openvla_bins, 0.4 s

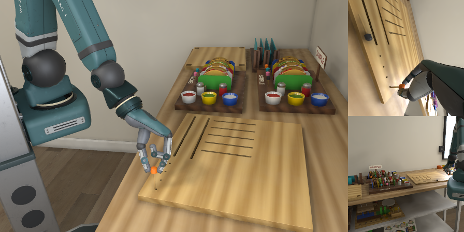R -47 120 682, -4 100 1, 100 4 -6, 5, tips 15 32 125, 15 60 126, 6 44 71. Base. Camera 495, -6 -88 -46

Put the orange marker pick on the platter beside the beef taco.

126 110 121 128 128 128 0 128 128 128 128 128 128 128 128 128 128 128 128
